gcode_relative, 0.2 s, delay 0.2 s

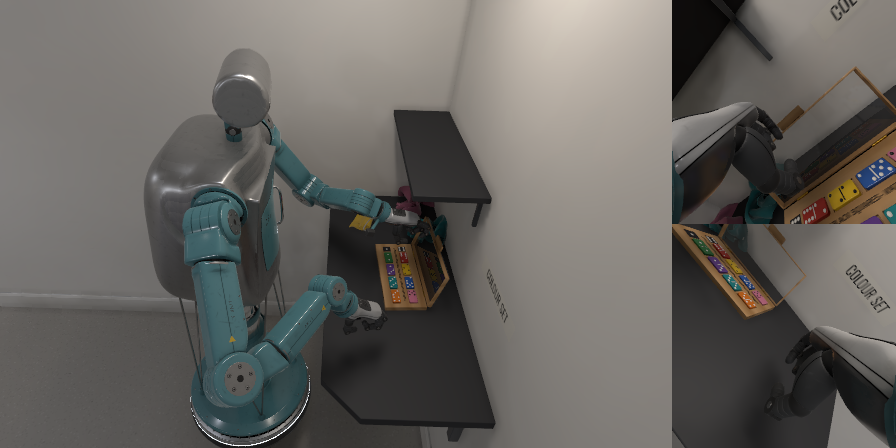R 402 -216 73, 0 0 -100, 97 25 0, 23, tips 16 21 106, 16 73 108, 6 44 74. L 566 93 131, 41 3 -91, -91 -5 -41, 23, tips 17 -20 107, 17 -73 108, 7 -44 74. Base. Camera 322 -902 961, 0 79 -61, 100 2 3

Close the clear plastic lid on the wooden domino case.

T1 G91 G1 X0.0 Y0.0 Z0.0 A0.0 B0.0 C0.0 S22.8
T2 G91 G1 X26.7 Y-4.4 Z1.1 A0.2 B-0.8 C0.3 S22.3
